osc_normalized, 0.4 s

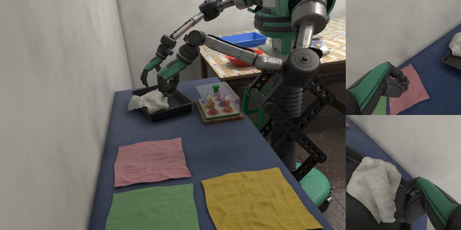R 594 -200 94, 0 0 -100, 99 14 0, 62, tips 14 8 124, 21 85 126, 4 86 126, -12 85 122, -27 88 109. L 542 261 209, 3 -7 -100, -100 1 -3, 0, tips 15 -42 124, 24 -50 125, 6 -50 125, -10 -42 60, -22 -41 55. Base. Camera 592 1245 608, -5 -90 -44, -99 11 -11

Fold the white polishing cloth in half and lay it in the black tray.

[-0.042, 0.000, 0.007, 0.003, -0.002, -0.262, -0.29, 0.000, 0.000, 0.000, 0.000, 0.000, 0.000, 0.000, 0.000, 0.000, 0.000, 0.000, 0.000, 0.000, 0.000, 0.000, 0.000, 0.000, 0.000, 0.000, 0.000, 0.000, 1.00, 0.000, 0.000, 0.000, 0.000, 0.000, 0.000, 0.000, 0.000, 0.000, 0.000, 0.000, 0.000, 0.000, 0.000, 0.000, 0.000, 0.000, 0.000]
